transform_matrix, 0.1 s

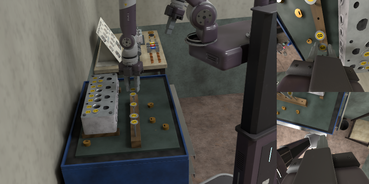R 344 160 272, 2 40 -92, 100 -4 0, 0. L 193 454 118, -1 1 -100, 75 66 0, 32. Base. Camera -854 950 736, 78 -39 -48, -48 -87 -8
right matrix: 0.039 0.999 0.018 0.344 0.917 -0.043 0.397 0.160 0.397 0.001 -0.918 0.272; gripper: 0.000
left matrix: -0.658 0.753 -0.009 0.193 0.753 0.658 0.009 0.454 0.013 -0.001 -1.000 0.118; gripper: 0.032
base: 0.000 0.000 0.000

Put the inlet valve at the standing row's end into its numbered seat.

left matrix: -0.658 0.753 -0.009 0.194 0.753 0.658 0.009 0.454 0.013 -0.001 -1.000 0.119; gripper: 0.022
